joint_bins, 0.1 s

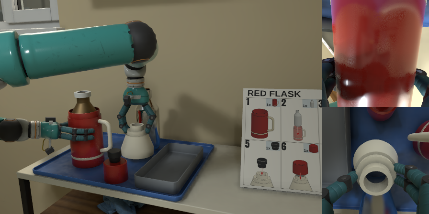R joints 90 71 -84 87 99 -77 -63, 517 -325 123, -1 1 -100, -12 99 1, 58, tips 0 -38 145, 12 37 146, -12 38 146. L joints 60 24 -78 108 -29 -51 -6, 452 -162 125, 72 -68 -14, 69 73 1, 104, tips 0 61 146, 12 -61 147, -12 -60 147. Torso joints 474. Base. Camera -357 -782 431, 90 38 -23, 38 -92 -3

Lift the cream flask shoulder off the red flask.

126 127 126 127 128 132 128 87 128 128 128 128 128 128 128 128 128 128 128 128 128 128 128 128 179 128 128 128 128 128 128 128 128 128 128 128 128 128
